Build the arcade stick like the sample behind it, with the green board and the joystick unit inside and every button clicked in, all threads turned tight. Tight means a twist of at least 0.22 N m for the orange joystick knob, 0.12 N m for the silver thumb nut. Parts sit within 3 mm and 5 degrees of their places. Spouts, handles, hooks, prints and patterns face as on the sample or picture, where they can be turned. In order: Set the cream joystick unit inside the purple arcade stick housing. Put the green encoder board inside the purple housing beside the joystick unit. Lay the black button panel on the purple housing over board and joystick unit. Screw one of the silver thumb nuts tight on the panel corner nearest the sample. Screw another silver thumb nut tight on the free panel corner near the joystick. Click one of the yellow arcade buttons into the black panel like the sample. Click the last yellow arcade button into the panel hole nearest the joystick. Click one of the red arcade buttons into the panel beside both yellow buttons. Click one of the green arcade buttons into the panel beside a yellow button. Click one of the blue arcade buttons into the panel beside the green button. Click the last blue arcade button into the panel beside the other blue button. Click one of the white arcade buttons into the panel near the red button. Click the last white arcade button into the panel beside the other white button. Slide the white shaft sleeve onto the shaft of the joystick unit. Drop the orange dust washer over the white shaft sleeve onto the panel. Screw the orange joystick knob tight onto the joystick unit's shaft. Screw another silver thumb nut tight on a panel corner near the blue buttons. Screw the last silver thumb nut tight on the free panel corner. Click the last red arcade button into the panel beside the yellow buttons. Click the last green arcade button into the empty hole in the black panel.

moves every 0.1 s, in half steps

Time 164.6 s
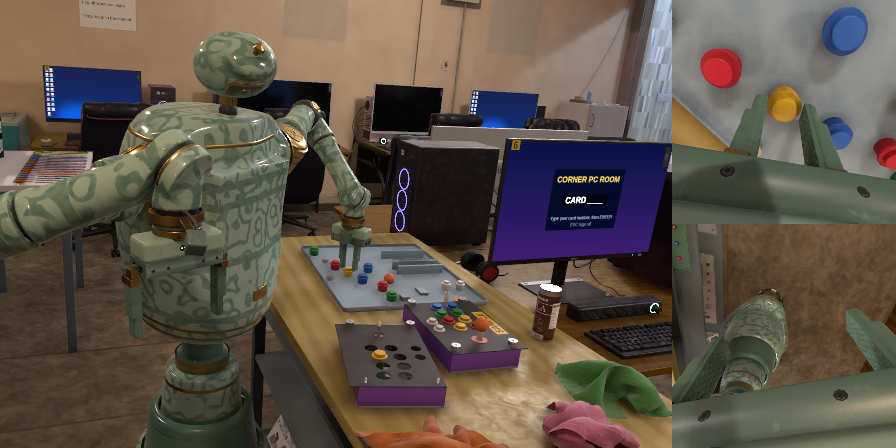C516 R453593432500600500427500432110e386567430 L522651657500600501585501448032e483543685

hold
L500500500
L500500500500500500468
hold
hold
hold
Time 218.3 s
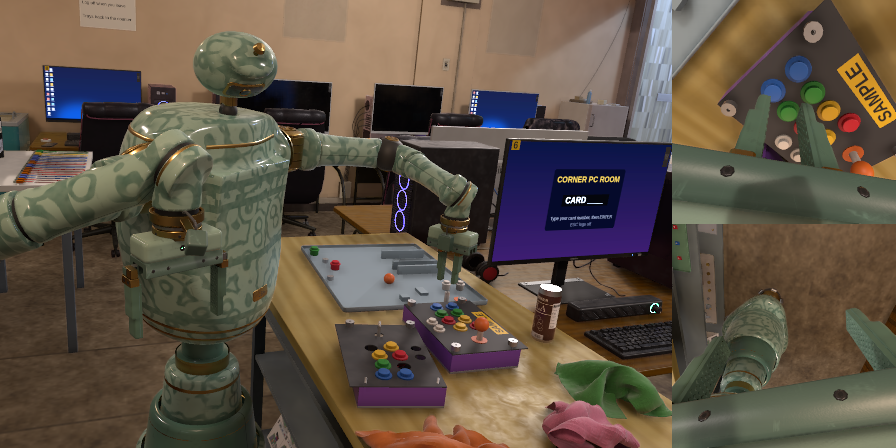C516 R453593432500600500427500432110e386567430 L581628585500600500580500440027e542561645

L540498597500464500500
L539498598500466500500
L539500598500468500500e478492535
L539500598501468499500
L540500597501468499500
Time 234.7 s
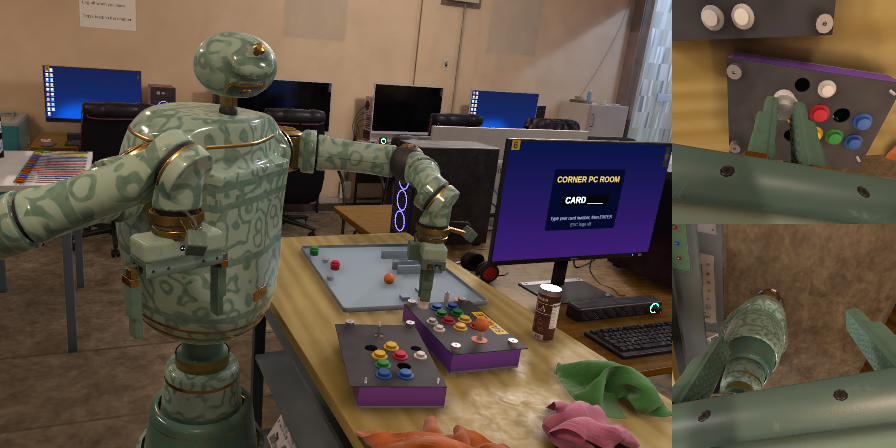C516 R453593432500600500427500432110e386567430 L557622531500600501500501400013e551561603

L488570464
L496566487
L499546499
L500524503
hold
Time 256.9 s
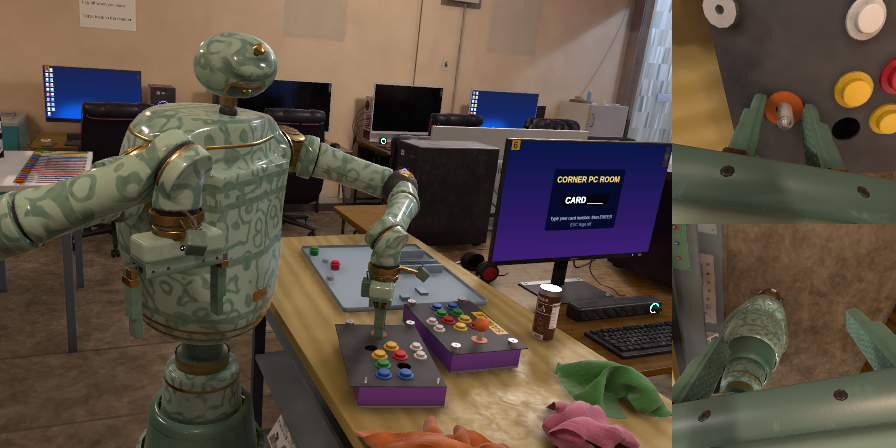C516 R453593432500600500427500432110e386567430 L536646540502600498483499401033e548578610

hold
L500500500499500501512
hold
hold
L499500501
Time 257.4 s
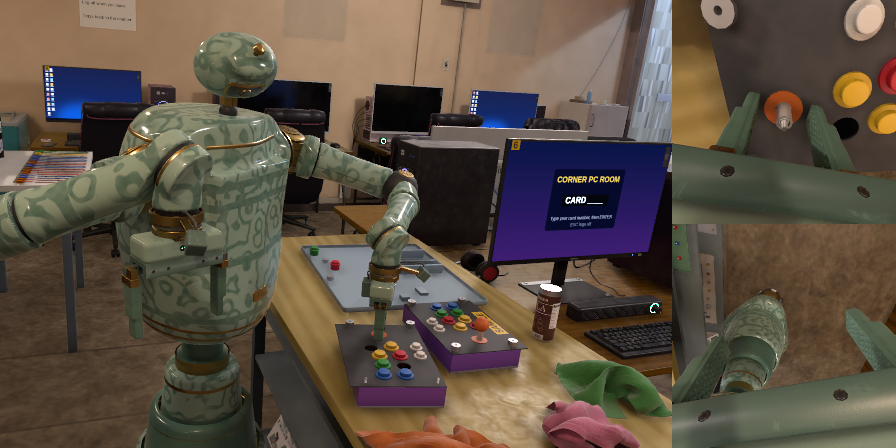C516 R453593432500600500427500432110e386567430 L536646540501600498483498401045e548578611

L499488501
L499468501501500499500
L501446507501496499500
L505432517500486500500
L513434540500474500496
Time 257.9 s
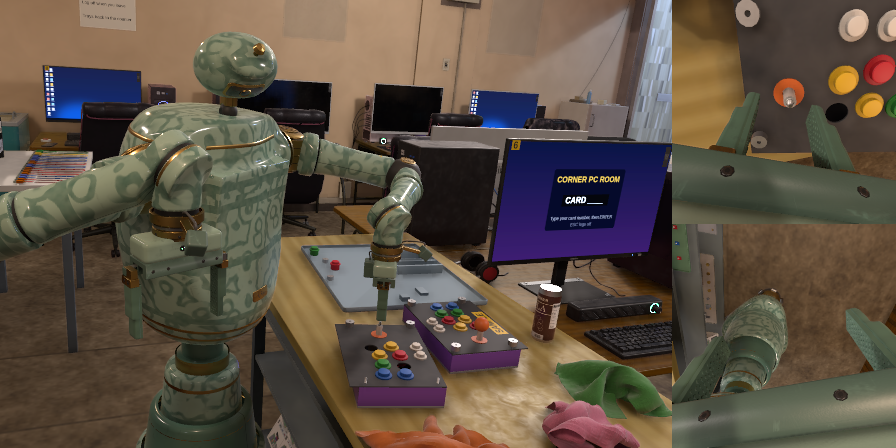C516 R453593432500600500427500432110e386567430 L537635541502600498488498401045e550570613

L525456573500462500500
L533476595500456503500
L533488604500452503500
L532494605500450500500
L529498605501448501500
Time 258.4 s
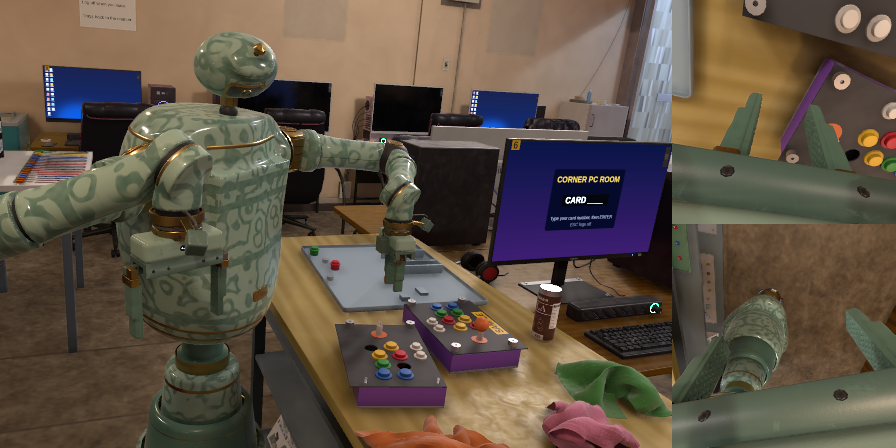C516 R453593432500600500427500432110e386567430 L546628569502600498534497406041e545563639

L527500607501446501500
L526500608501444501500
L522500609501444501500
L517500608501444501500
L515500608501444501500
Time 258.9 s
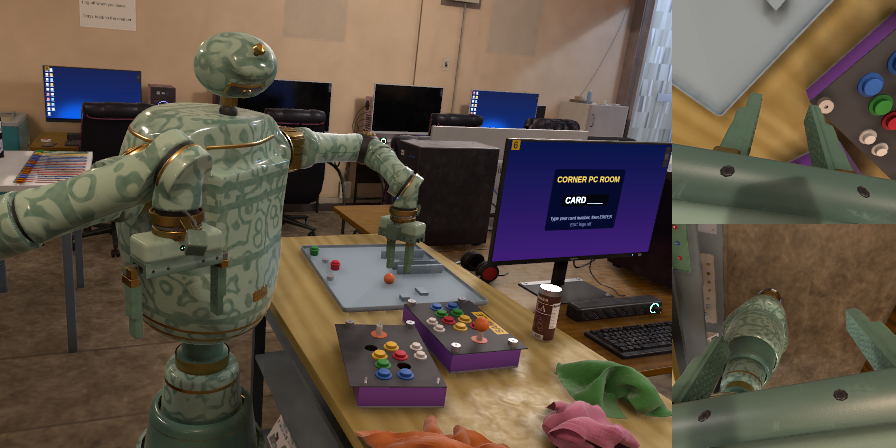C516 R453593432500600500427500432110e386567430 L551628599501600499578498437041e528561664

L512500608501446501500
L509502611501448501500
L505502609501448501500
L503504608501450501500
L501510608503454500500
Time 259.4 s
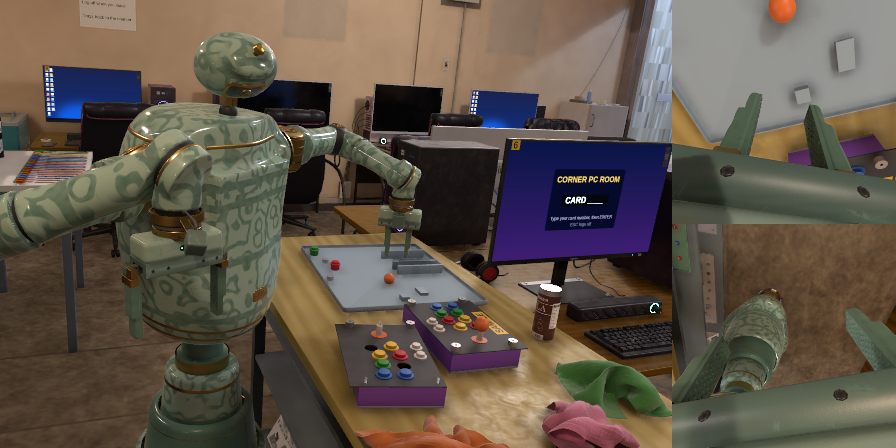C516 R453593432500600500427500432110e386567430 L553629630500600500598500482041e506559679

L498524602501458501500
L498542588500464500500e454502519
L500550564500474500500
L501546530
L500532508
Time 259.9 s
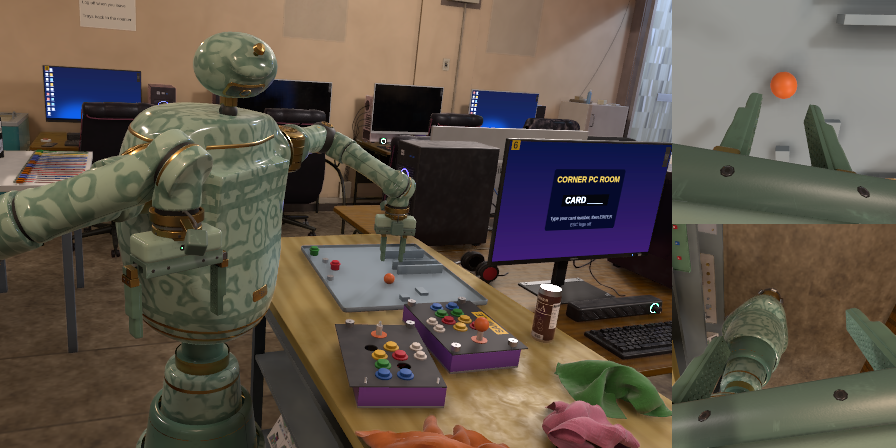C516 R453593432500600500427500432110e386567430 L552640647500600500600500506041e496558683

L499514501
L499502499501500499500
hold
L500498500
L500508500
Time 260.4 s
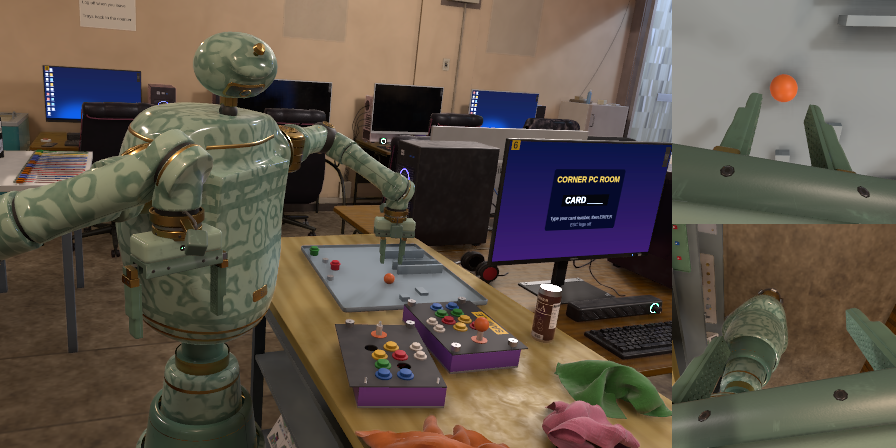C516 R453593432500600500427500432110e386567430 L552641647500600500600500506041e496558683

L500528500
L500542500
L500546500
L500542500
L499538501
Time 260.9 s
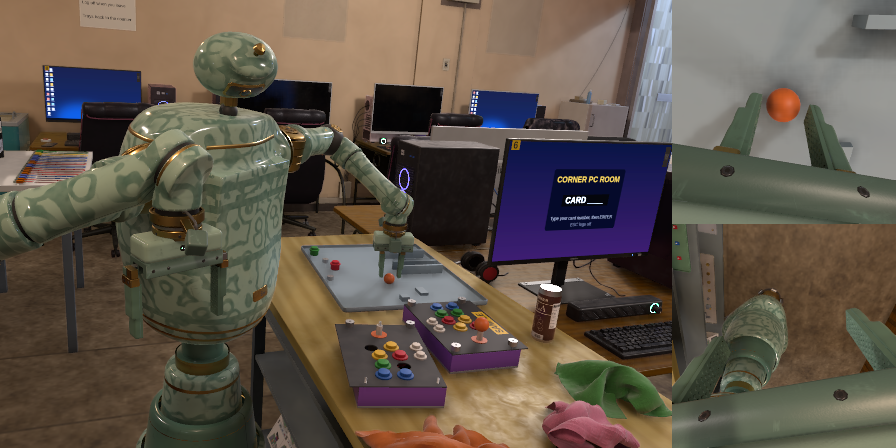C516 R453593432500600500427500432110e386567430 L552653647500600501600500506041e501560681

L499526501500500500500
L500512500
hold
hold
L497498500500500500460
hold
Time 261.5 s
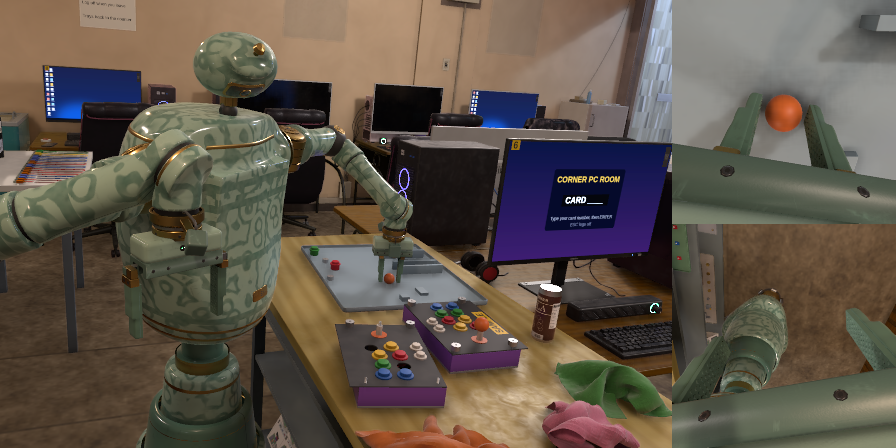C516 R453593432500600500427500432110e386567430 L552655647500600501600500506035e503560681

hold
hold
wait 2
L500474500
L500446500
L499420493
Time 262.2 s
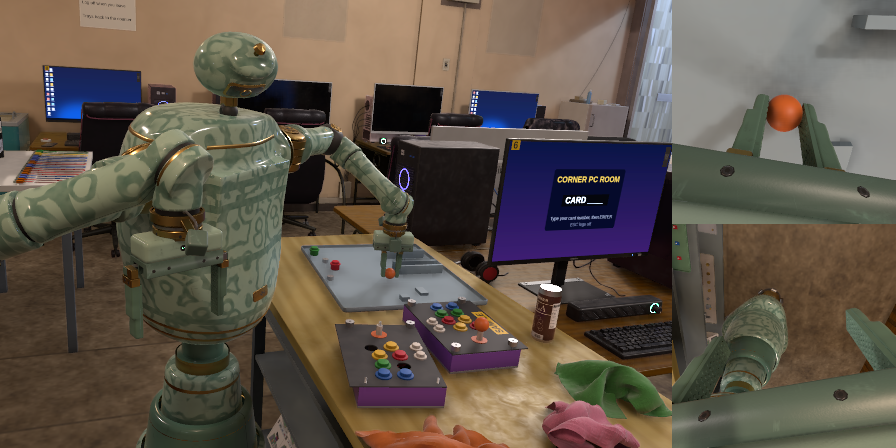C516 R453593432500600500427500432110e386567430 L552649647500600501600500506029e500559682

L499404482500498500500e471494511
L501408458500486500500e494498500
L502422429500470503500e524502491
L501444408500458503500
L501464397500448500500
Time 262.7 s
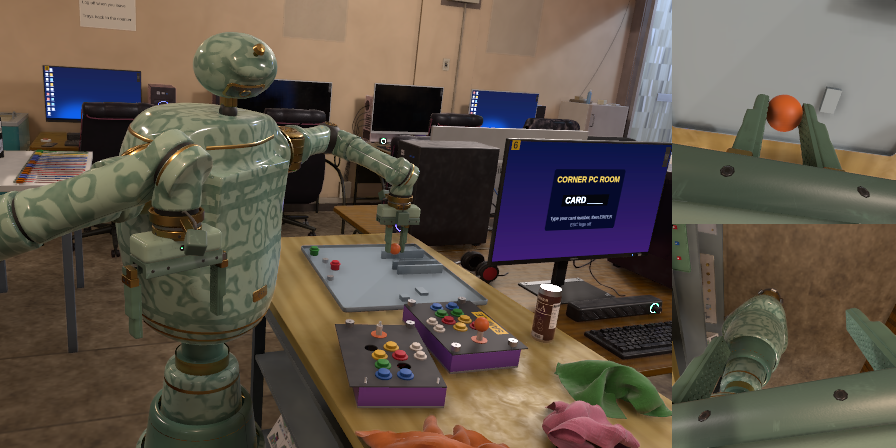C516 R453593432500600500427500432110e386567430 L553627632500600501596500526029e502558681

L498480391500442500500
L495488388499440501500
L493492388499438501500
L490492388499434499500e582500435
L487492388499434499500
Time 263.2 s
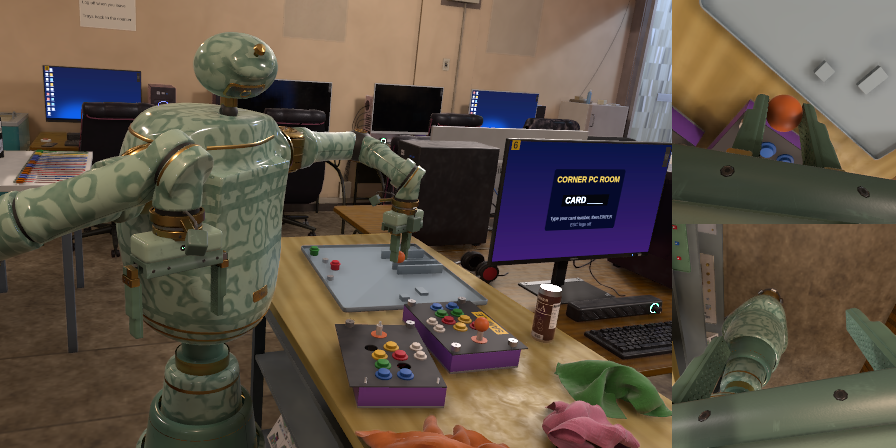C516 R453593432500600500427500432110e386567430 L551624601500600501566499575029e525560667

L484492391497434500500
L480492392499432501500
L477492392500434500500
L471492392499436499500
L470494393497438500500
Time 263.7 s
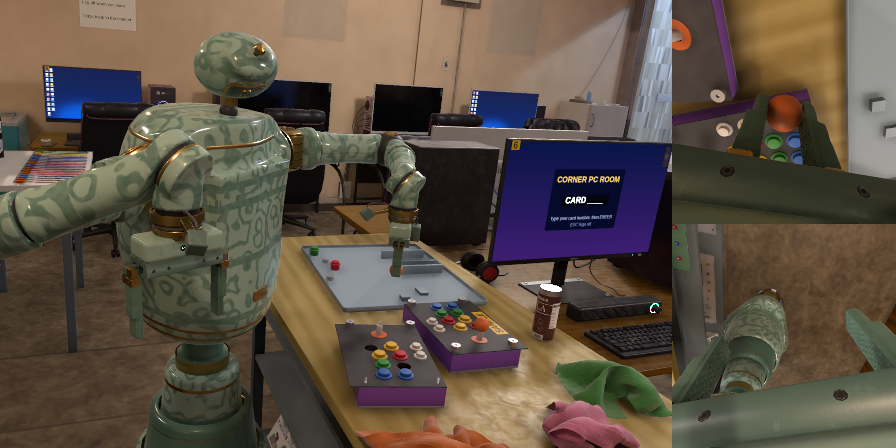C516 R453593432500600500427500432110e386567430 L546622570500600501509499600029e544558641

L467496393497442500500
L467500396497448500500
L467510402499458501500
L471522412499470501500
L481532443499484499500
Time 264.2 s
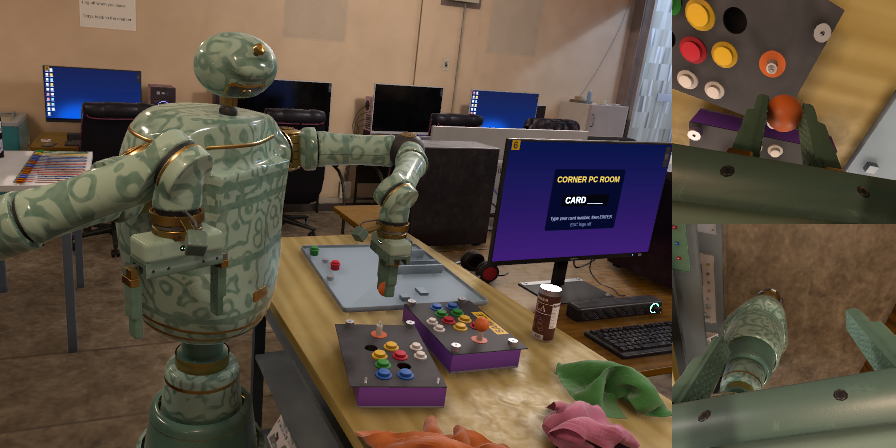C516 R453593432500600500427500432110e386567430 L537624542499600501466499594029e551555611

L492534477
L497522497
hold
L501500501
hold
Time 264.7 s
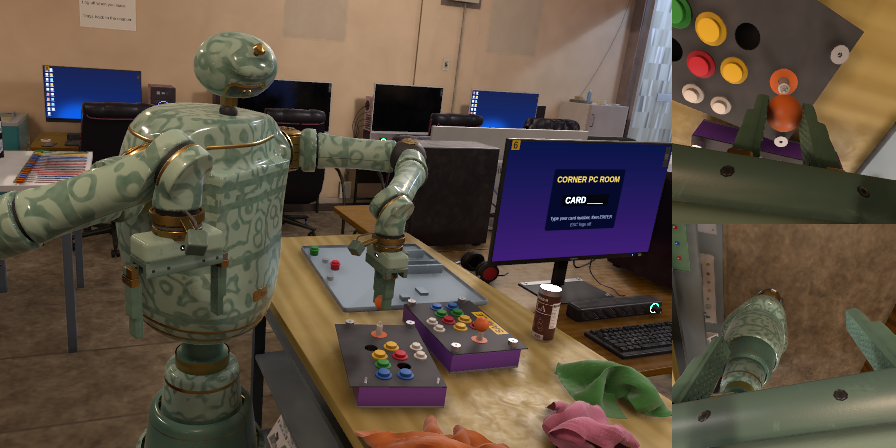C516 R453593432500600500427500432110e386567430 L536629539500600500464500593029e551558608

hold
hold
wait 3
L499516501
L499532501
L500534500
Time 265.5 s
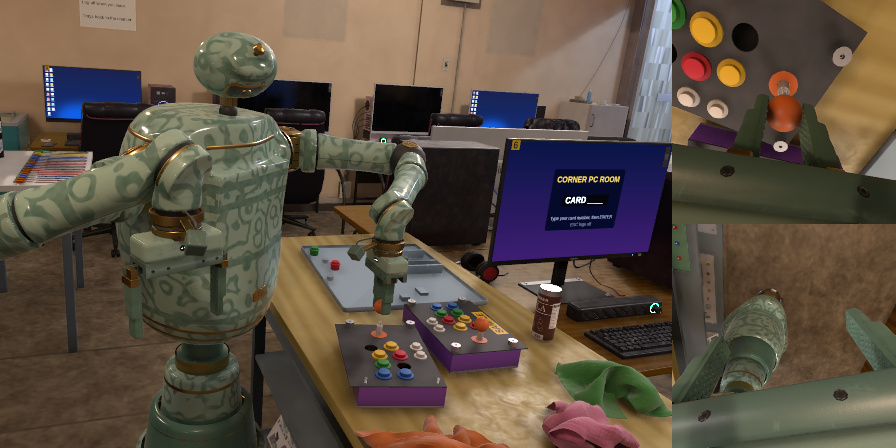C516 R453593432500600500427500432110e386567430 L536632540500600501464500593029e551560608

L499528501
L499520501
L499516501
L500508500
L500502500
